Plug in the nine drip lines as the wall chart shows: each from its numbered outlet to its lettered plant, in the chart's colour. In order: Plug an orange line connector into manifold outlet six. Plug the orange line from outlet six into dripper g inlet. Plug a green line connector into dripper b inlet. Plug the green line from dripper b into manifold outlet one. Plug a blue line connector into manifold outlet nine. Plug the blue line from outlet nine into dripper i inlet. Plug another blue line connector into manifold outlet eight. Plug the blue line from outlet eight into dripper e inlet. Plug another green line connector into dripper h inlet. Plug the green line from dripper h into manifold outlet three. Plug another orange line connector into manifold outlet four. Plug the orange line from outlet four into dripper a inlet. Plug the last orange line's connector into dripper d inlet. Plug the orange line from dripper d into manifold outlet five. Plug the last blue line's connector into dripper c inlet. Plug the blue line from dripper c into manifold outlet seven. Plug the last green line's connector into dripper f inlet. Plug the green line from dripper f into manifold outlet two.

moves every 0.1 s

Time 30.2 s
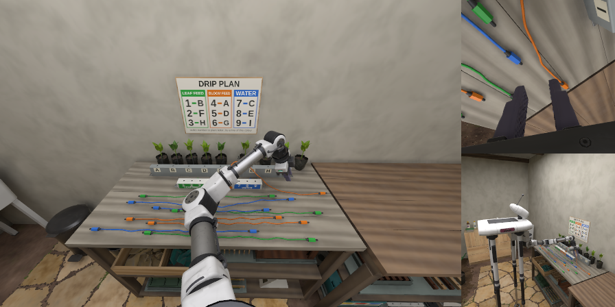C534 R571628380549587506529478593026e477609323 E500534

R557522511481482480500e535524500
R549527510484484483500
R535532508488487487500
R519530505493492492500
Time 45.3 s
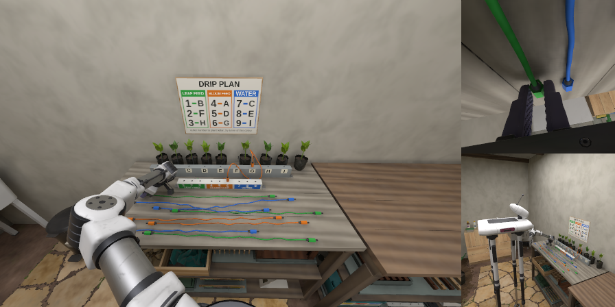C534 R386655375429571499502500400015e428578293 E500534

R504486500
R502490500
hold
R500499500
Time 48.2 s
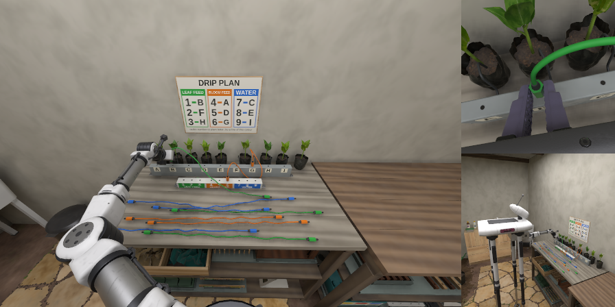C534 R414631416502571571600497500015e424592286 E500534

R500511501
hold
hold
hold
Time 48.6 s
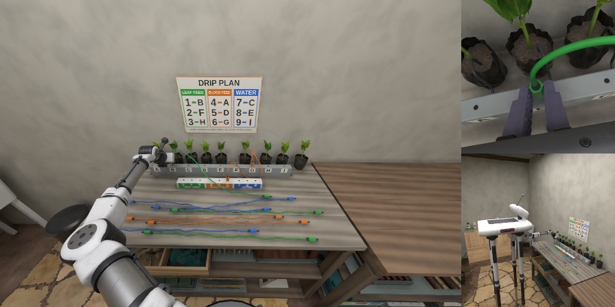C534 R414634417502571570600497500015e424594286 E500534

hold
hold
hold
hold
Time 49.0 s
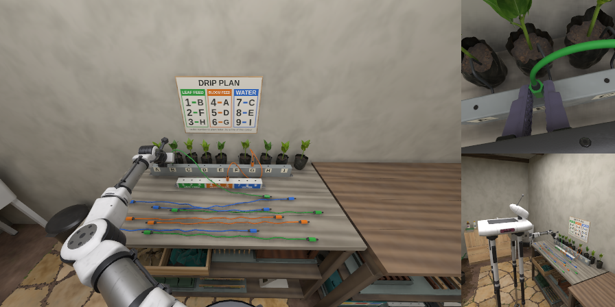C534 R414634417502571570600497500015e424594286 E500534

hold
hold
hold
R499500501501500500500
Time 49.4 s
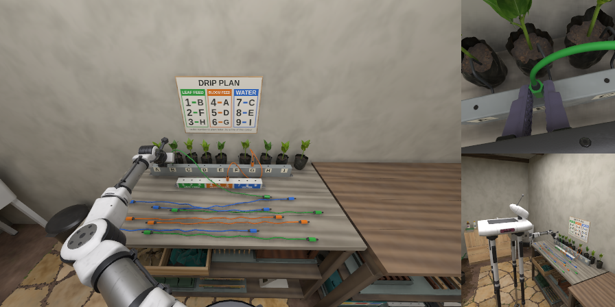C534 R414634417502571570600497500015e424594286 E500534

R498501502501500501500
R498503501
R500505500
R500508500
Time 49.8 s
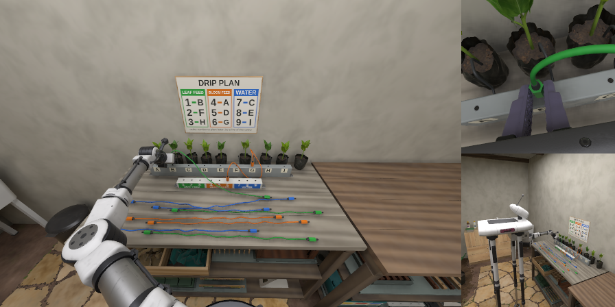C534 R413635417501570571600498500015e424595286 E500534

R500510500
R500507500
R500505500
hold
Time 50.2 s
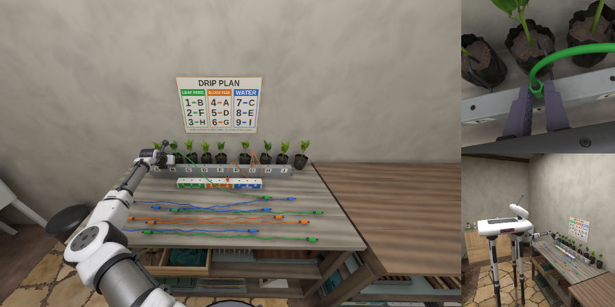C534 R413637417501570572600498500015e424596286 E500534

hold
R500503500
hold
R500505500
R500509500
R500512500
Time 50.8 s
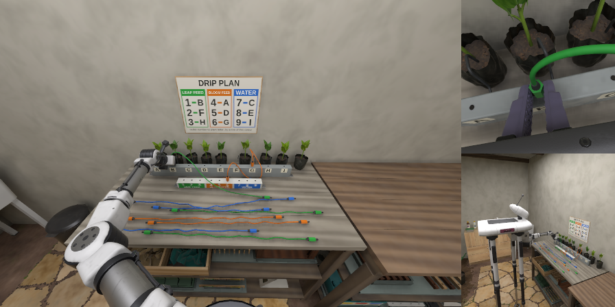C534 R413638418501570572600498500015e424597287 E500534

R500515500
R500515500
R500513500
R500508500
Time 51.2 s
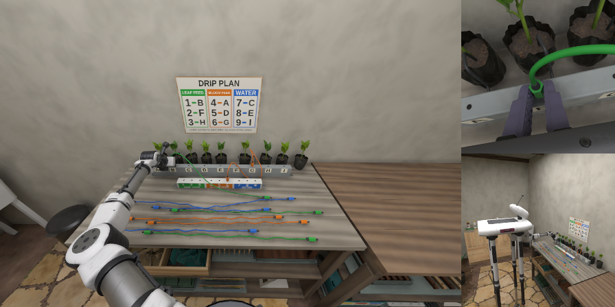C534 R413639418501569572600498500015e424598286 E500534

R500502500
R500499500
R500498500
hold
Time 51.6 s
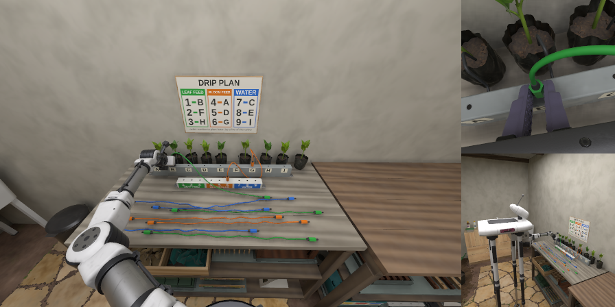C534 R413639417501570571600498500015e425597286 E500534

hold
R500498500500500500512
hold
hold
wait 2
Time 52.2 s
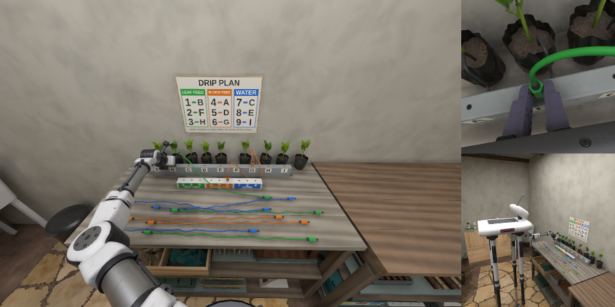C534 R413639417501571571600498500015e425597287 E500534

R500498499501500500500
Re499498498
hold
R500495496
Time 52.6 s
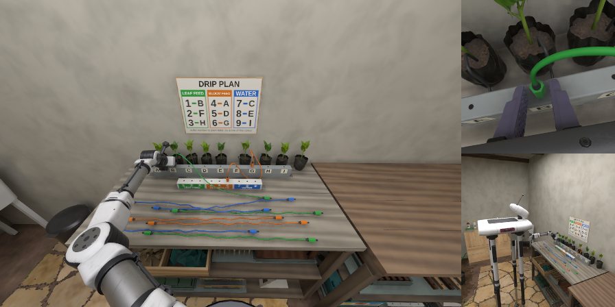C534 R413639417501570571600498500027e425598286 E500534

R500485488
R498469477
R498456468e481477469
R504451462496497497500e483469470
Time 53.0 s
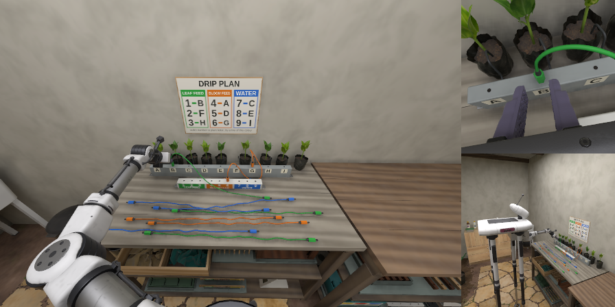C534 R413624406501570571600498501027e419592277 E500534

R516453459490492492500
R533464463485487488500e496463490
R551480471483485487500e502467502
R564493479482484486500e508474515
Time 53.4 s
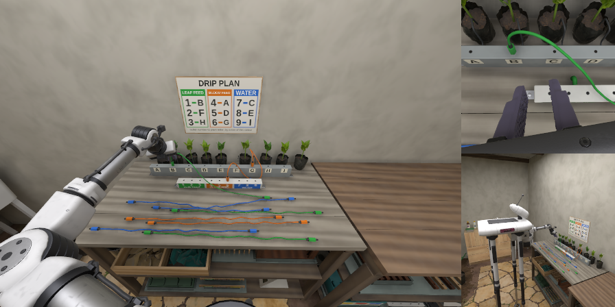C534 R430611392502583556596483522027e416578271 E500534

R569500484481483485500e513479526
R571506486479483484500e517486532
R572506487479482483500e519491534
R572505487479481483500e520494533
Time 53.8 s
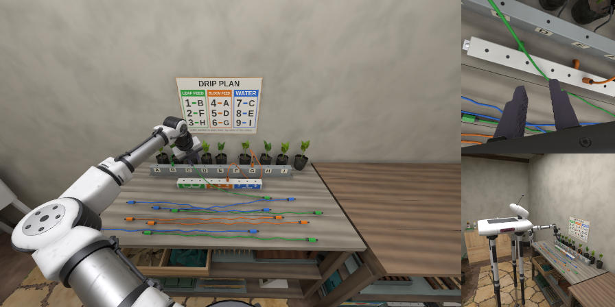C534 R460613387513594532580471553027e422571283 E500534

R572504486479481483500e521499533
R572503487479481483500e521502530
R572503487479482483500e522506530
R572503488479482483500e522509528
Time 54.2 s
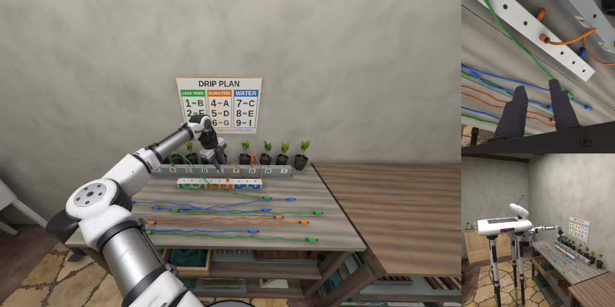C534 R492614382532594508554475580027e431571296 E500534

R573502488480482483500e521511525
R572505488481483484500e519514521
R570511489483484485500e519520521
R561525491484485486500e515529516
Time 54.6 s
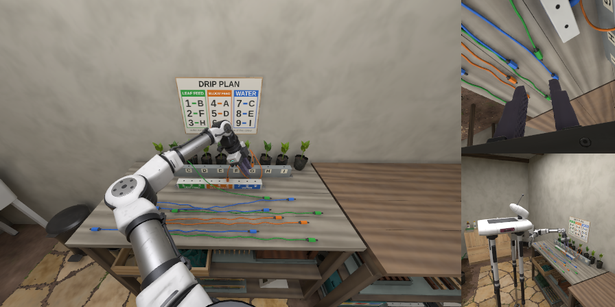C534 R523618378553585494527489596027e440578306 E500534

R546542493485486487500
R528553496489489490500
R512555498494494494500e502535499
R503547500e501523498
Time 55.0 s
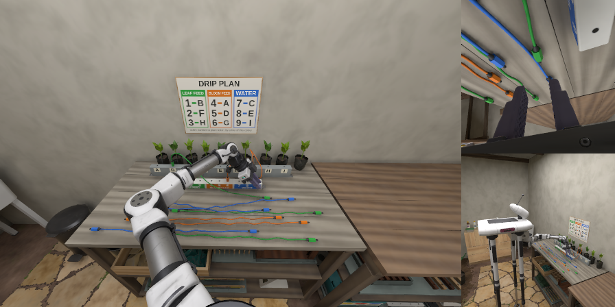C534 R533640376564576490514501599027e443593309 E500534

R499534500e501517498
R499520500
R499509500
hold
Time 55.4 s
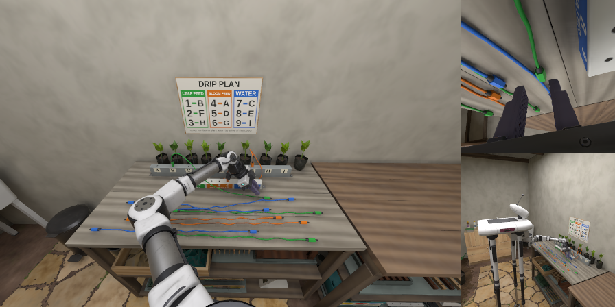C534 R533648376564576491514501599027e444598308 E500534

hold
hold
R509502500
R518506500
R523511499500499500500
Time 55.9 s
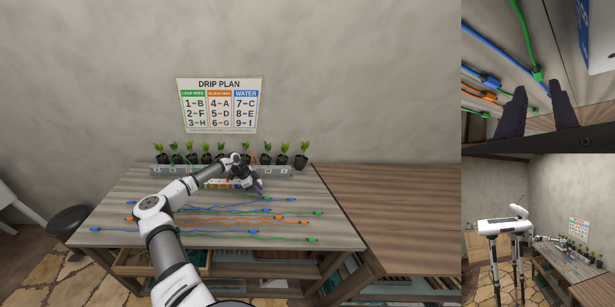C534 R538649376564576491514501599027e446599310 E500534

R524515499
R518518499
R511519499e506505503
R505515500e503504501
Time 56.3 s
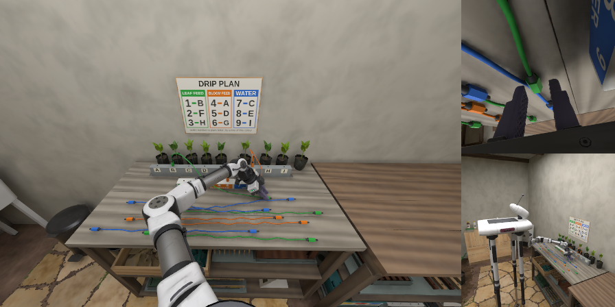C534 R544657376564577491513501599027e450602312 E500534

R502509500
hold
hold
R500504500500500500473
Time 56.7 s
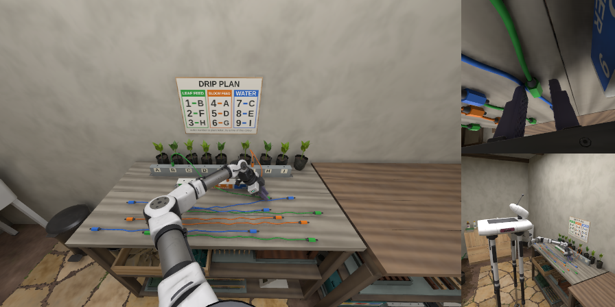C534 R545658376564576491513500599027e450603312 E500534

hold
hold
hold
hold
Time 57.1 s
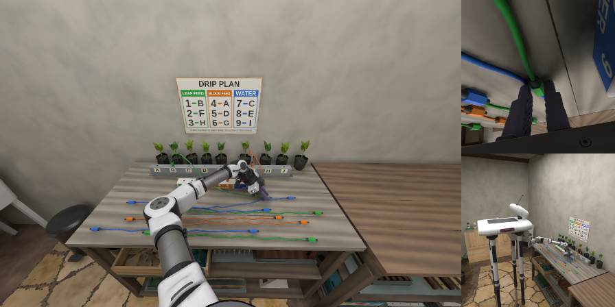C534 R545658376564576491513501599015e450604312 E500534

hold
R500503501
R499499501
R498494502
R496487502
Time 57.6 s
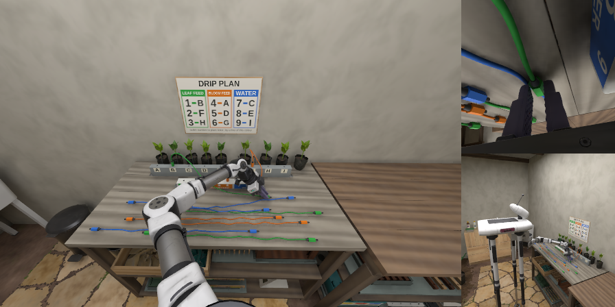C534 R544656376564576491513500599015e450603312 E500534

R495482501
R496483500
R497488500
R498494500
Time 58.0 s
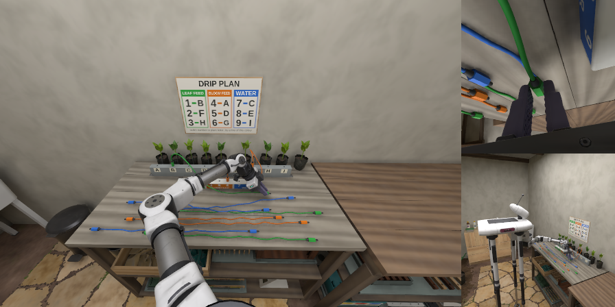C534 R542650376564576492513500599015e448600312 E500534

R499497500
R500499500
hold
hold
R504509498500500501500
